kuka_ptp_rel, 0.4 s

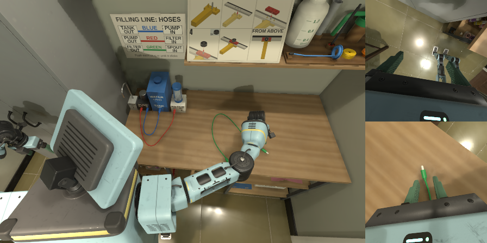R joints 99 76 -87 51 -111 91 -64, 351 -787 62, -35 -30 -89, -66 75 0, 34. L joints 119 83 -71 131 -73 108 -129, 327 371 237, 0 0 -100, 0 -100 0, 110. Torso joints 434. Base. Camera -55 -367 1030, 53 2 -85, -5 -100 -6

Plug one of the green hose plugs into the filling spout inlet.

R: PTP_REL {A1 -1.00, A2 -0.35, A3 -0.15, A4 -2.39, A5 0.26, A6 -1.69, A7 -1.74}
L: PTP_REL {A1 0.02, A2 -0.02, A3 0.02, A4 0.03, A5 0.03, A6 0.02, A7 0.06}
